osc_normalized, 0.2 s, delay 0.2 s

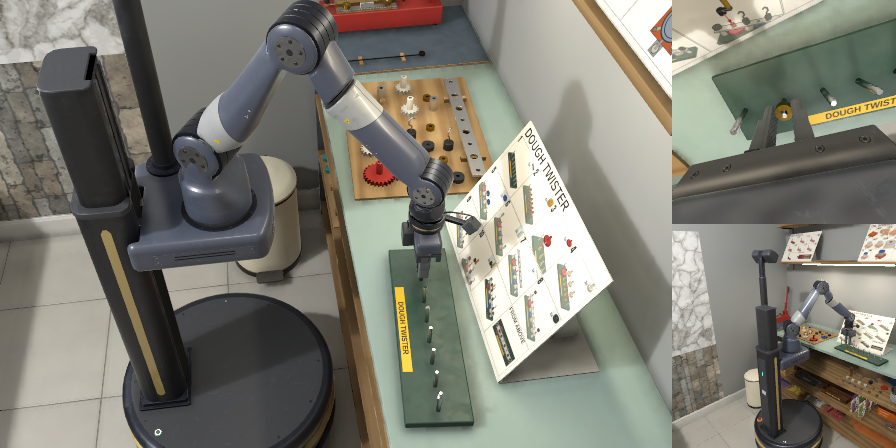R 460 -233 61, 0 0 -100, -9 -100 0, 21. Base. Camera 192 -1176 1162, 7 70 -71, 99 -12 -2

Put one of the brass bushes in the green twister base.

[0.000, -0.006, -0.026, 0.000, 0.000, 0.000, 0.69, 0.000, 0.000, 0.000]
